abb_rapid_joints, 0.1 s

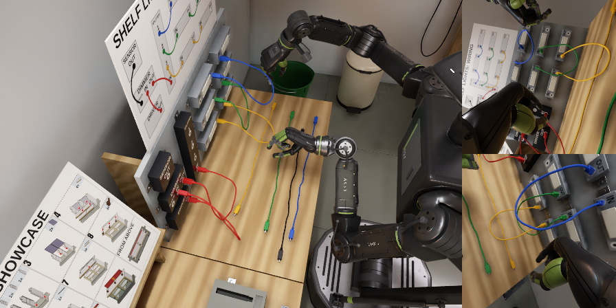R joints 81 52 -56 93 71 -95 -1, 530 -317 185, -8 -32 -95, 85 47 -23, 11, tips 15 29 124, 15 65 125, 7 44 74, -10 41 66, -21 39 60. L joints 27 -5 -59 115 -49 -84 10, 475 -36 121, 73 39 -56, -68 48 -55, 7, tips 15 -31 124, 15 -63 126, 7 -44 74, -10 -40 66, -22 -39 60. Torso joints 347. Base. Camera 365 675 1066, 20 -56 -80, -96 -28 -5
T_ROB_R: MoveAbsJ [81.5,52.3,-55.9,93.1,71.2,-94.9,-1.1], vmax, fine, tool0;
T_ROB_R: g_MoveTo 10.5;
T_ROB_R: Set_thumb [15.1,28.7,124.3];
T_ROB_R: Set_index [15.1,64.7,125.4];
T_ROB_R: Set_middle [6.7,43.8,73.8];
T_ROB_R: Set_ring [-10.0,40.6,66.0];
T_ROB_R: Set_little [-20.8,39.2,59.7];
T_ROB_L: MoveAbsJ [26.8,-4.5,-59.1,115.0,-49.0,-84.1,10.3], vmax, fine, tool0;
T_ROB_L: g_MoveTo 7.4;
T_ROB_L: Set_thumb [14.9,-30.9,124.3];
T_ROB_L: Set_index [15.3,-62.8,125.6];
T_ROB_L: Set_middle [6.6,-43.7,74.3];
T_ROB_L: Set_ring [-9.7,-40.4,65.9];
T_ROB_L: Set_little [-21.6,-39.1,59.9];
Set_torso [347.3];
Set_base [0.0,0.0,0.0];

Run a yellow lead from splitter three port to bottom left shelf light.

T_ROB_R: MoveAbsJ [80.0,53.9,-58.2,99.8,65.2,-96.1,7.0], vmax, fine, tool0;
T_ROB_R: g_MoveTo 10.6;
T_ROB_R: Set_thumb [15.3,28.6,124.3];
T_ROB_R: Set_index [14.9,65.1,125.4];
T_ROB_R: Set_middle [6.7,43.7,73.9];
T_ROB_R: Set_ring [-10.4,40.0,65.6];
T_ROB_R: Set_little [-20.9,39.2,58.9];
T_ROB_L: MoveAbsJ [30.3,-2.0,-60.6,117.2,-46.0,-95.0,9.5], vmax, fine, tool0;
T_ROB_L: g_MoveTo 7.7;
T_ROB_L: Set_thumb [15.2,-30.6,124.4];
T_ROB_L: Set_index [15.1,-63.2,125.6];
T_ROB_L: Set_middle [6.7,-43.7,73.8];
T_ROB_L: Set_ring [-9.6,-40.5,65.4];
T_ROB_L: Set_little [-21.2,-39.6,59.1];
